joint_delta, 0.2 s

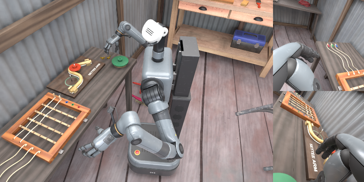R joints -15 43 42 133 91 -89 -29, 403 -384 140, 17 15 -97, 71 67 22, 65, tips 17 6 124, 27 88 124, 6 88 125, -13 40 66. L joints -29 39 78 133 -107 89 -109, 334 480 276, 70 -35 -63, -35 -93 13, 96, tips 17 13 122, 29 -106 123, 6 -107 125, -18 -107 121. Torso joints 542. Base. Camera 90 928 1077, 6 -69 -72, -100 -9 1

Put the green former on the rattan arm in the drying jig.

R463524550484574425431501t500499500i500500500m500500500r500500500 B500500500
